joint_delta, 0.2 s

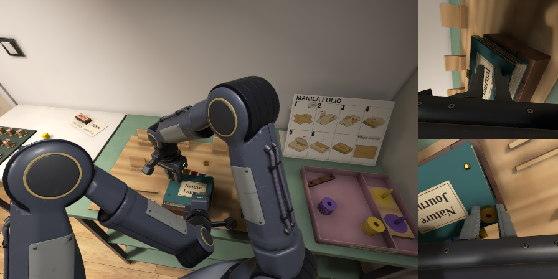R joints -29 42 -15 95 -13 51 77, 478 -84 100, 0 -1 -100, 78 63 -1, 24. L joints -36 58 28 127 50 -66 47, 353 -146 107, 73 -38 -56, -50 26 -83, 12. Torso joints 498. Base. Camera 46 -34 714, 64 -29 -71, -41 -91 0

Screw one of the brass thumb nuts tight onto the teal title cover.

R498501498500503500509513 L501503499498500504500501 B500500500
